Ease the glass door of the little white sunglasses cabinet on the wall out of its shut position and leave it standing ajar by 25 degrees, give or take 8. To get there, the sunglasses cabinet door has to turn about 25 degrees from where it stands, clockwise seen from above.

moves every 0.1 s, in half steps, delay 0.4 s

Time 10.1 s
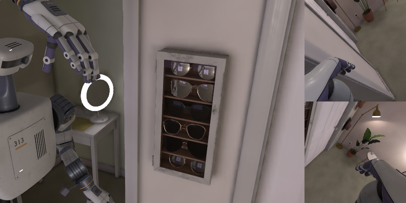C522 R458538390500600500593500463096t515488623i521606624m504606625r487607622l472604602e382542361 L449718473500600500407500537096t515512623i521394624m504394625r487393622l472396602e391682557

hold
Rm500498500
Ri498500500m500481499r500489501l500498501
Ri496500500m500456485r500458494l502476507
Ri495500500m502445462r502437467l506446496
Rm502458456r503449447l507439468
Ri498500500m502482469r502476456l505461455
Rr501496479l501489465
Rm500499494l500501483
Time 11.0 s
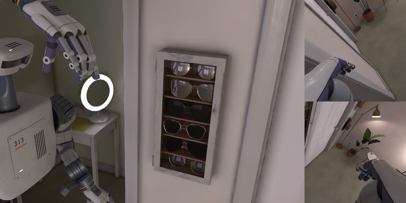C522 R458538390500600500593500463086t515488623i518605624m504573618r487578620l473590608e382542361 L449718473500600500407500537096t515512623i521394624m504394625r487393622l472396602e391682557

Rt500501500i500499500m500500495r500501495
R506502501503500500500t500511501i500489501r500501496l501500497
R514508502507502500500t500514501i500488501
R530516503516504498500t500514499i499485495
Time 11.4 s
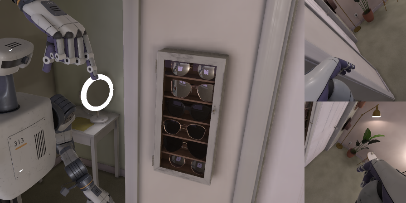C522 R458538390500600500593500463072t515488623i516605624m506544579r490539570l478539564e382542361 L449718473500600500407500537096t515512623i521394624m504394625r487393622l472396602e391682557

R546524506525506497500t500511493i500486488
R562532507532508497500t500513485i500486483
R570536509536510496500t500511485i501490488
R573538509538510495500t501511489i501491494
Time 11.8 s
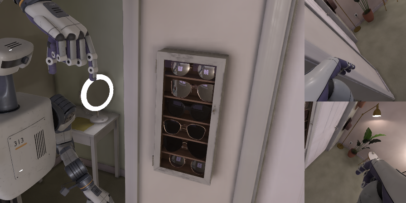C522 R459539390500600503593501462054t515499624i516594625m506544574r490540566l479539560e383542361 L449718473500600500407500537096t515512623i521394624m504394625r487393622l472396602e391682557

R573538512540512494500t501505495i501497499e531526478
R573540512540512494500t501504498e529528479
R571540513541510495500t501507498i501497498m500500498r500500498l500500498e529530479
R571540513541510495500t500504500i500498500m501500500r500500499l500500499
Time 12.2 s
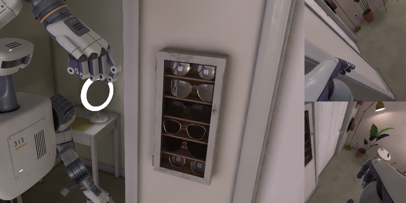C522 R472545393503597524590508458030t516515610i516576608m506544574r490540566l479539560e389546358 L449718473500600500407500537096t515512623i521394624m504394625r487393622l472396602e391682557

R574540514540510494500t500504499i501494498m500500499r500500499l500500499
R573540516538510495500t500499501i500500501m500500501r500500501l500500501
R573540519538510495500t500502499i500495499m500500499r500500499l501500500
R571540520541512495500t500499500i499502501m500500501r500500501l500500501
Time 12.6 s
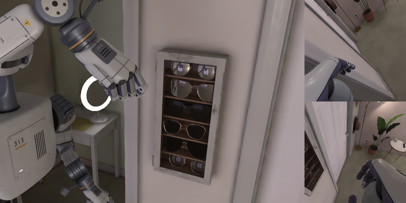C522 R486553396509587549588517455020t517522606i517572607m506544573r490540566l479539559e396552354 L449718473500600500407500537096t515512623i521394624m504394625r487393622l472396602e391682557

R571540520541512495500t500499500
R571540520540512494500e532536490
R572540522538510495500e533536494
R569540524538510495500
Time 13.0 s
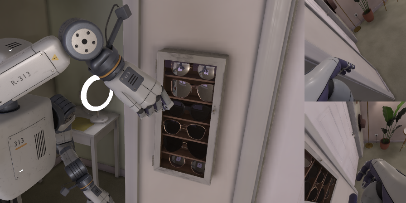C522 R501560400516570569585526454017t517524606i517568607m506544573r490540565l479539559e403559350 L449718473500600500407500537096t515512623i521394624m504394625r487393622l472396602e391682557

R570540529539510496500
R569538532540512494500
R568536537540512494500
R564532541538510495500
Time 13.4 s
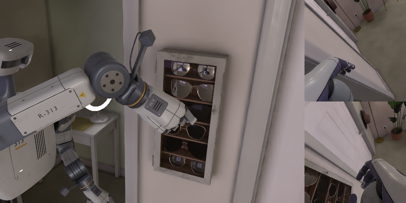C522 R515567405523549584583535456019t517523606i517571607m506544574r490540566l479539560e410566348 L449718473500600500407500537096t515512623i521394624m504394625r487393622l472396602e391682557

R557528542536510496500
R547522542532510497500e531522520
R536516540527508496500e523512518
R520508532519506496500
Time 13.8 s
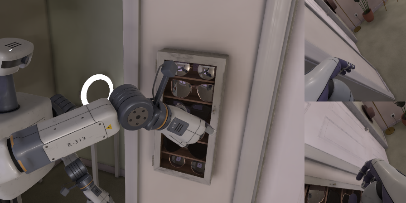C522 R529573412531524592581544461019t517523606i517571607m506544574r490540566l478539560e418575348 L449718473500600500407500537096t515512623i521394624m504394625r487393622l472396602e391682557

R511504522512504499500
R504502509507502500500
hold
hold
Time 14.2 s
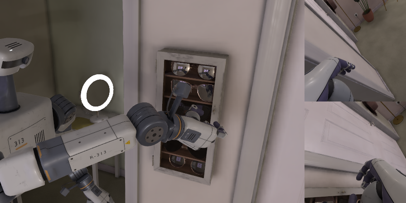C522 R539577420537504593580549466019t517523606i517571607m506544574r490540566l478539560e425580352 L449718473500600500407500537096t515512623i521394624m504394625r487393622l472396602e391682557

hold
hold
R504502517t501505500i501495500
R510506532498500501500
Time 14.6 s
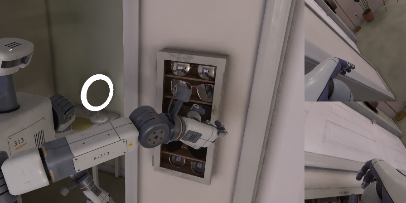C522 R540577422538499593580550468019t517523606i517571607m506544574r490540566l478539560e427581353 L449718473500600500407500537096t515512623i521394624m504394625r487393622l472396602e391682557

R517508544i501495500
R519508548t500502500i500495500
R519508543i500495500
R515506538t500501500
R513502528t500503500
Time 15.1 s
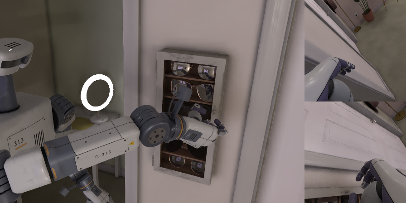C522 R540577425538500593580550467014t517526606i517567607m506544574r490540566l478539560e428580355 L449718472500600500407500537096t515512623i521394624m504394625r487393622l472396602e391682557

R509500523i500500501
R506500515t500502499i500497499m500500499r500500499l500500499
R504500512t500502500i500499500m500499500r500500499l501500500
Rt500502499i500497498m500500499l500500499
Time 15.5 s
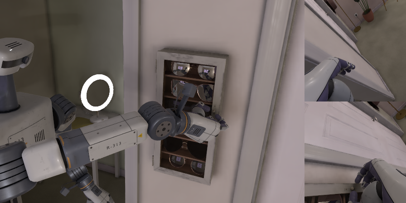C522 R544579433538500593580550467009t517529606i518562608m506544574r490540566l478539560e432579361 L449718473500600500407500537096t515512623i521394624m504394625r487393622l472396602e391682557

Rt500501500i500501500m500500501r500500501l501500500
hold
Rt500499501l500500501
hold
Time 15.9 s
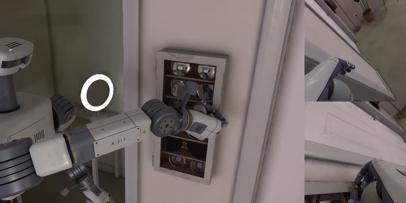C522 R545579437538500593580550467005t517532606i518561608m506543574r490540566l479539559e434579364 L449718473500600500407500537096t515512623i521394624m504394625r487393622l472396602e391682557

R499502498t500504500i500496500
R498502494t500505500
R498502494i500495500
Ri500495500
Ri500495500
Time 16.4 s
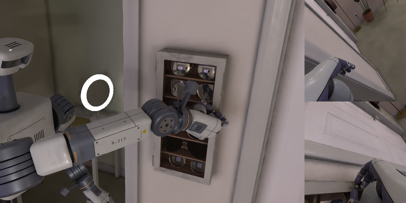C522 R545579437538500593580550467005t517532606i518562607m506543574r490540567l479539560e434579364 L449718473500600500407500537096t515512623i521394624m504394625r487393622l472396602e391682557

Rt500496500i501495500
Rt501504496i501494496m500500498r500500498l500500499
R500500500t502513492i503488491m500500497r500500497l501500497
R497498500t503520487i504483486m500500497
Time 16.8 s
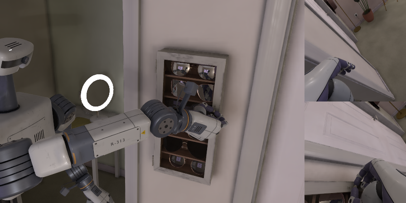C522 R545579436538500593580550467000t517537606i519556608m506543574r490540567l478539560e434579364 L449718473500600500407500537096t515512623i521394624m504394625r487393622l472396602e391682557

R497498495t502517490i503485489m500500497r500500497l501501497
R496500491t502518490i504483488m500500497r500500497l501500497
R493500487m500500497r500500497
R493500483i504482487m500500497r500500497l500500498e490496490
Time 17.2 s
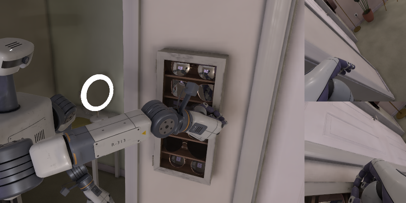C522 R545579436538500593580550467000t518538604i519553606m506543572r490540564l479539558e434579364 L449718473500600500407500537096t515512623i521394624m504394625r487393622l472396602e391682557

R491500477i504482486m500500497r500500497l500500498e489496488
R487500472
R483500466500502500500t503517487m500500497r500501498l500501498
R477500457500506500500
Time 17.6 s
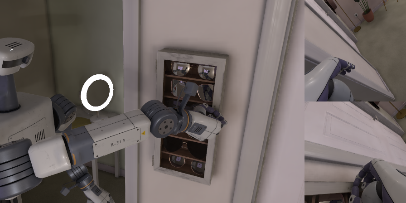C522 R545579436538500593580550467000t518539605i519553608m506543569r490540561l479539555e433579363 L449718473500600500407500537096t515512623i521394624m504394625r487393622l472396602e391682557

R471498449500512500500
R463498445500518497500t502518485m500501498r499501499l500501499
R467498457500520497500
R476498473500520500500
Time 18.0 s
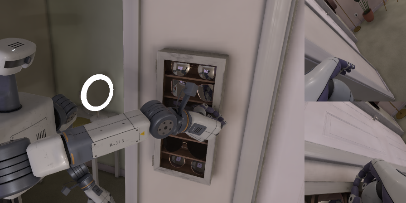C522 R544579435538501593580550467000t519539607i519553609m507544565r491540558l479540553e432579361 L450718474500600499407500537096t515512623i521394624m504394625r487393622l472396602e391682557

R480498482498518501500t502518487r500501499
R480498485498518501500
R476498480500514500500
R476498480500512500500
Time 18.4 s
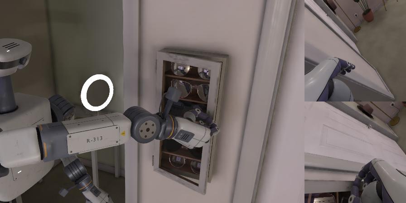C522 R538579425548500588576550458000t518539606i519553608m507544563r490541557l478541552e423569359 L449718472500600500407500537096t515512623i521394624m504394625r487393622l472396602e391682557

R482498486500508500500m500501500r500501499
R492498496500506500500
R498498501
hold
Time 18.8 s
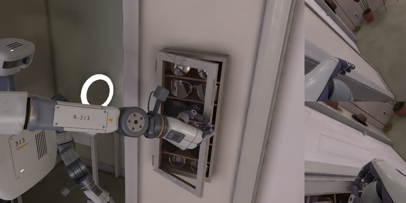C522 R535579421558500582571550450000t518539606i519553608m507544563r490542556l478541551e414553367 L450718473500600500407500537096t515512623i521394624m504394625r487393622l472396602e391682557

hold
hold
hold
hold
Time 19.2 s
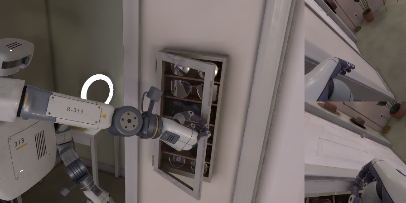C522 R533579420561500579569550447000t518539606i519553608m507545563r490543556l478541551e410547374 L449718473500600500407500537096t515512623i521394624m504394625r487393622l472396602e391682557

R500496503
hold
hold
R496496501
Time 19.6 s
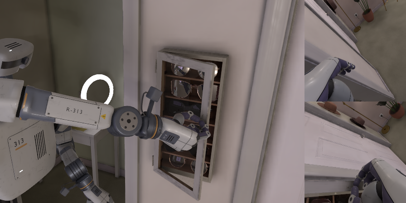C522 R533579420561500580569550447000t518539606i519553608m507545563r490543556l478541551e410547374 L449718472500600500407500537096t515512623i521394624m504394625r487393622l472396602e391682557

hold
hold
Rt502514491i503486490
Rt501505497i501495497
Rt500499500i500501500
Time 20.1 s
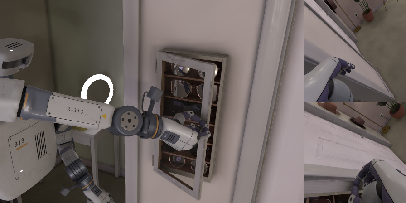C522 R533579420561500580569550447000t518539606i519553608m507545563r490543556l478541551e410547374 L449718473500600500407500537096t515512623i521394624m504394625r487393622l472396602e391682557

Rt500496500i500503500
Rt500494500i499504500
Rt499484500i498517498m500499505r500500503l500499502
Rt499487501i498519498m500498507r500499504l500498505
Ri498514499m500498507r500498507l500499504
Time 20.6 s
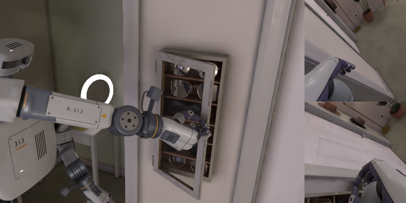C522 R533579420561500580569550448000t518539606i519555609m507545563r490543556l478541551e410547374 L449718473500600500407500537096t515512623i521394624m504394625r487393622l472396602e391682557

Ri500503500m500500506r500499504
Ri500498501m500500504r500500504l500500502
Rm500500503r500500502
R499500498i500498500r500500502
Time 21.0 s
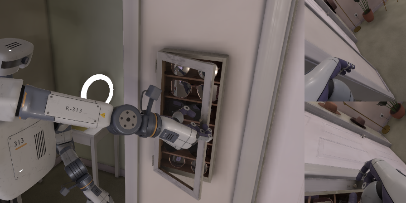C522 R533579420560500580569550448019t517524606i517572607m507544568r490542559l478540554e410547374 L449718473500600500407500537096t515512623i521394624m504394625r487393622l472396602e391682557

R498500497r500500502l501500502
R495500493r500500502
R492500489r500499501
R484500477l500499501
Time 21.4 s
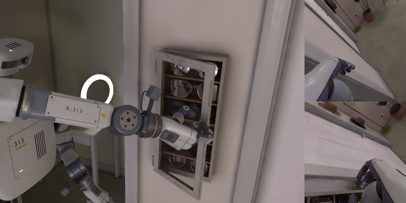C522 R533579420561500580569550448020t517523607i517572608m507543573r490541564l478540557e410547374 L449718473500600500407500537096t515512623i521394624m504394625r487393622l472396602e391682557

R472500464
R461498449
R454500439
R452500436
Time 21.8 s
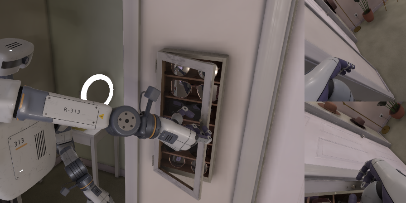C522 R532579418560500580569550448019t517523607i517571607m507543574r490540566l479540559e409547372 L449718473500600500407500537096t515512623i521394624m504394625r487393622l472396602e391682557

R454500439
R461498449
R469500461
R481502474
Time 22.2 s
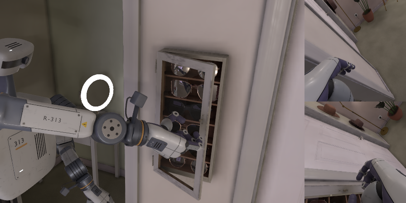C522 R524579408561500579569550447019t517523607i517571607m507543574r490540566l478539559e402548363 L449718473500600500407500537096t515512623i521394624m504394625r487393622l472396602e391682557

R490500485
R495500493
hold
hold
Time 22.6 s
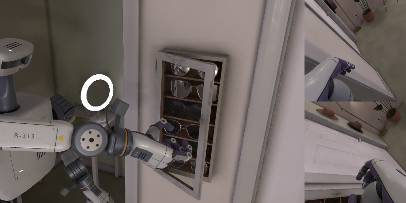C522 R517579399561500579569550447019t517523607i517571607m507543574r490540566l478539559e394553351 L449718473500600500407500537096t515512623i521394624m504394625r487393622l472396602e391682557

hold
hold
hold
R502502499
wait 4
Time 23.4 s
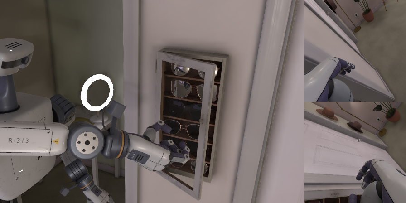C522 R516579397561500580569550447019t517523607i517571607m507543574r490540566l478539559e392555348 L449718473500600500407500537096t515512623i521394624m504394625r487393622l472396602e391682557

hold
hold
hold
hold
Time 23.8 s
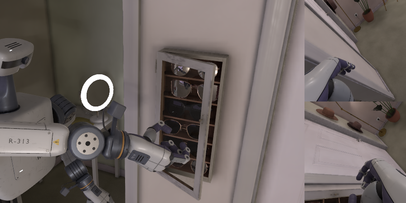C522 R516579397561500580569550448019t517523607i517571607m507543574r490540566l478539559e392555348 L449718473500600500407500537096t515512623i521394624m504394625r487393622l472396602e391682557

hold
hold
hold
hold
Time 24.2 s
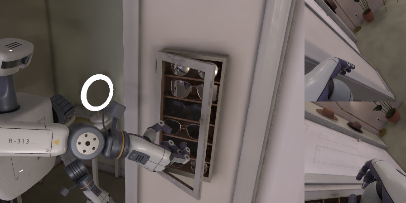C522 R516579397561500580569550447019t517523607i517571607m507543574r490540566l478539559e392555348 L449718473500600500407500537096t515512623i521394624m504394625r487393622l472396602e391682557

done
